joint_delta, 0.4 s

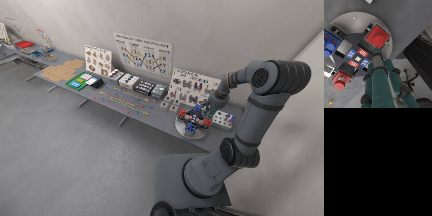R joints 66 -59 17 121 -12 50 13, 418 -175 1001, -2 2 -100, -57 -82 0, 29. Torso joints 806. Base. Camera 15 166 1632, 61 -3 -79, -5 -100 0

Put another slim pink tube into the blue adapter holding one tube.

R555576606373485519359500 B500500500
